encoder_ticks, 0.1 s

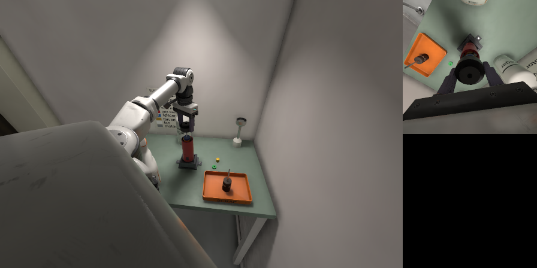R joints -95 112 87 69 71 101 -163, 557 504 1141, -1 0 -100, -11 99 1, 59. Torso joints 671. Base. Head 46 35. Camera 231 63 1480, 57 59 -57, 72 -69 0
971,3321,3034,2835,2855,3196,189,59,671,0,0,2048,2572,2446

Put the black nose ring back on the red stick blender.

965,3308,3041,2853,2862,3180,182,49,671,0,0,2048,2572,2446
